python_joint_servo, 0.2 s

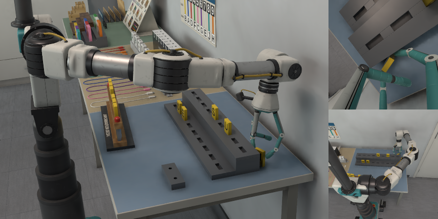R joints 91 40 -98 51 -88 92 168, 638 -352 50, -19 -8 -98, 90 39 -20, 67, tips 0 53 154, 29 17 200, -29 17 199. Torso joints 326. Base. Camera 70 -1542 813, 21 89 -42, 97 -25 -6
arm.servo_j([1.580, 0.700, -1.716, 0.894, -1.533, 1.611, 2.931])
arm.gripper.move(0.067)
arm.move_thumb(0.000, 0.053, 0.154)
arm.move_index(0.029, 0.017, 0.200)
arm.move_middle(-0.029, 0.017, 0.199)
torso.move(0.326)
base.move(0.000, 0.000, 0.000)

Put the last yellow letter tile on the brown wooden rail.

arm.servo_j([1.579, 0.701, -1.716, 0.897, -1.533, 1.609, 2.932])
arm.gripper.move(0.065)
arm.move_index(0.026, 0.015, 0.200)
arm.move_middle(-0.027, 0.015, 0.199)
